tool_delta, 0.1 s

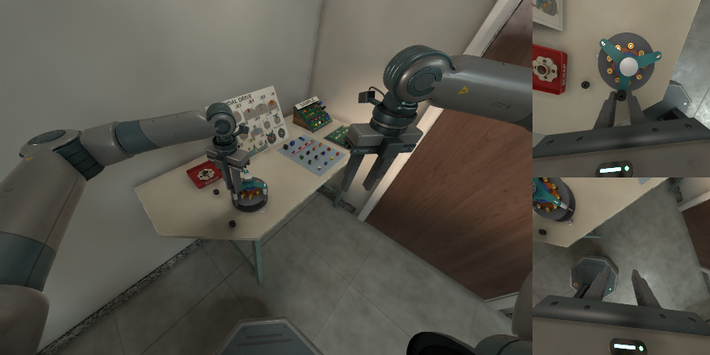R 236 341 318, 0 100 0, 100 0 6, 50. L -118 475 431, 0 100 0, 89 0 -45, 24. Base. Camera 1349, 0 70 71, 100 0 0

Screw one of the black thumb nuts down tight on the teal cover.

R500500500 L501500500500500569476 B500500500
